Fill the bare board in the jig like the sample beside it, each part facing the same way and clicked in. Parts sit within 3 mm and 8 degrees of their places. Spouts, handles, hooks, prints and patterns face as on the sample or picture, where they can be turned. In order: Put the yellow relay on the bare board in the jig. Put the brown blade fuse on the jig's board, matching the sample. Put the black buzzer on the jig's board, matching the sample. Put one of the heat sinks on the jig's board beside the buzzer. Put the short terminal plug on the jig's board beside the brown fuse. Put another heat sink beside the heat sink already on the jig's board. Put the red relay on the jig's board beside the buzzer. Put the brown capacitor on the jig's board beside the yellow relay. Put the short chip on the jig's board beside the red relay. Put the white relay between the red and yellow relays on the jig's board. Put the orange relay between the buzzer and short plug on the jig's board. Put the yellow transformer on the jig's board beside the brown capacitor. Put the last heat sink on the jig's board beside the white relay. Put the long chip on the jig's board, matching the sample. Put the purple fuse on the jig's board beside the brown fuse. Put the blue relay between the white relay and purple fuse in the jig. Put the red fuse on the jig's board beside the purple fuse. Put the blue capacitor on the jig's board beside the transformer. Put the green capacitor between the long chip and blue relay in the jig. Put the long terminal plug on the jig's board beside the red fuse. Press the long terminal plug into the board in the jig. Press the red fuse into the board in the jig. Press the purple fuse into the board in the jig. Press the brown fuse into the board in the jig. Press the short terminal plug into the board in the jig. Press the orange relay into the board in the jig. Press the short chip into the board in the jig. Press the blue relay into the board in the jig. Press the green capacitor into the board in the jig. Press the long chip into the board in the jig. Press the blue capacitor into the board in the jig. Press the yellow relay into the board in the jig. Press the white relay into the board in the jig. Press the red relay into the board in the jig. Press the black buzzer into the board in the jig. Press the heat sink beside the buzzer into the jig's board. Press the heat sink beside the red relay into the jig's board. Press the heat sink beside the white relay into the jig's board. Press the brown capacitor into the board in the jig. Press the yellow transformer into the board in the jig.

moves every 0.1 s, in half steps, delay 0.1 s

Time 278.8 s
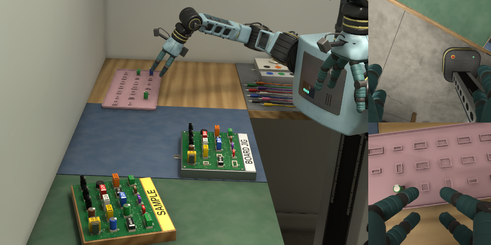C523 R479657746452587509521502598025t519480631i519520631m481520631r481480631e573631769 L585594523500600500456500590112t519566631i519434631m481434631r481566631e648574547

R469498640501548501500e486492498
R472502640503548500500e481490496
R473508638504548501500
R474518637503548500500
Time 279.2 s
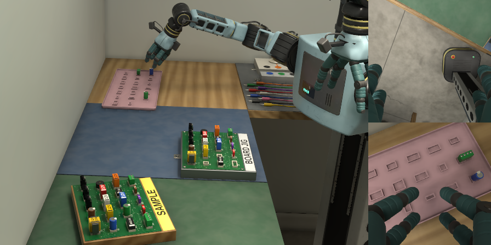C523 R474657767456587520544502590025t519480631i519520631m481520631r481480631e572630768 L585594523500600500456500590112t519566631i519434631m481434631r481566631e648574547

R477532631503546500500
R481542621503542500500
R485540595504534501500
R491532568504524501500
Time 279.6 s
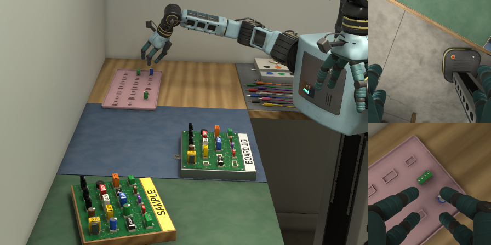C523 R469664791464588532567501574025t519480631i519520631m481520631r481480631e565627767 L585593523500600500456500590112t519566631i519434631m481434631r481566631e648574547

R496520540503514503500
hold
hold
hold
